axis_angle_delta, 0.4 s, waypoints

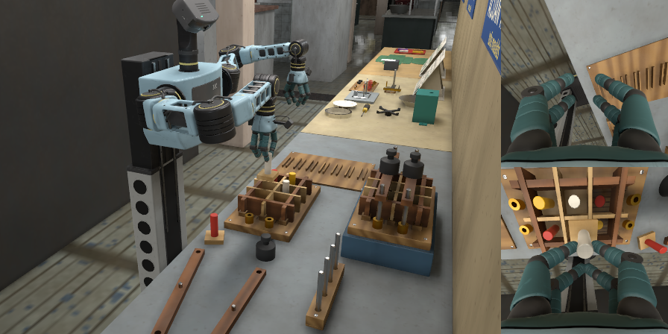R 336 -48 183, -1 -3 -100, -3 -100 3, 15, tips 18 -15 129, 19 16 131, -19 5 127, -19 -5 127. L 272 499 217, 0 1 -100, 94 -35 0, 28, tips 18 22 131, 19 -22 131, -19 -22 131, -19 21 131. Base. Camera 797 -1253 693, -36 85 -39, 92 39 0

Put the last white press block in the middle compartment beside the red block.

right position: -0.8 1.7 -2.6; rotation: 0.49 0.02 0.87 0.9; gripper: 0.0; thumb: 0.0 2.3 -1.1; index: 0.0 -3.6 -2.2; middle: 0.0 -2.3 -1.5; ring: 0.0 2.3 -1.5
left position: 0.0 -0.1 0.0; thumb: 0.0 0.0 0.0; index: 0.0 0.0 0.0; middle: 0.0 0.0 0.0; ring: 0.0 0.0 0.0
